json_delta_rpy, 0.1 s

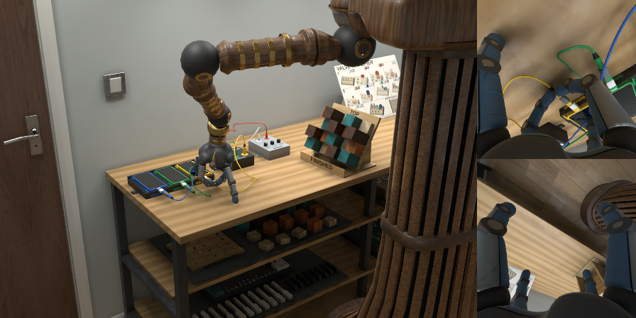R 408 -498 283, 0 0 -100, 0 100 0, 195, tips 0 -110 179, 109 0 179, 0 109 179, -109 0 179. L 465 541 24, 14 4 -99, -30 95 0, 1, tips 0 9 163, 126 2 171, 5 -11 164, -124 -1 173. Base. Camera -1330 1166 938, 85 -34 -39, -38 -93 -1

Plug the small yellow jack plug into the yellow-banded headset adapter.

{}
